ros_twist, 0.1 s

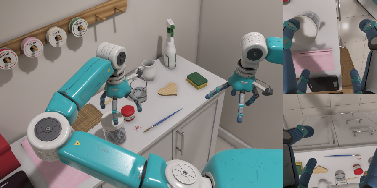R 412 74 247, -1 8 -100, 7 99 8, 120, tips 0 -41 122, 93 0 111, 0 93 111, -43 0 123. L 382 460 251, 0 0 -100, -13 -99 0, 115, tips 0 64 124, 65 0 125, 0 -65 125, -65 0 125. Camera -257 293 895, 73 11 -67, 7 -99 -8

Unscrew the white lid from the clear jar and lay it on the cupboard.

right_twist: {linear: {x: -0.011, y: 0.130, z: -0.134}, angular: {x: 0.76, y: 0.13, z: -0.55}}
right_gripper: {position: 0.120}
right_thumb: {thumb_x: 0.000, thumb_y: 0.000, thumb_z: 0.000}
right_index: {index_x: 0.000, index_y: 0.000, index_z: 0.000}
right_middle: {middle_x: 0.000, middle_y: 0.000, middle_z: 0.000}
right_ring: {ring_x: 0.000, ring_y: 0.000, ring_z: 0.000}
left_twist: {linear: {x: 0.052, y: 0.052, z: -0.069}, angular: {x: -0.01, y: 0.00, z: -1.19}}
left_gripper: {position: 0.116}
left_thumb: {thumb_x: 0.000, thumb_y: -0.026, thumb_z: -0.002}
left_index: {index_x: -0.035, index_y: 0.000, index_z: -0.001}
left_middle: {middle_x: 0.000, middle_y: 0.035, middle_z: -0.001}
left_ring: {ring_x: 0.035, ring_y: 0.000, ring_z: -0.001}
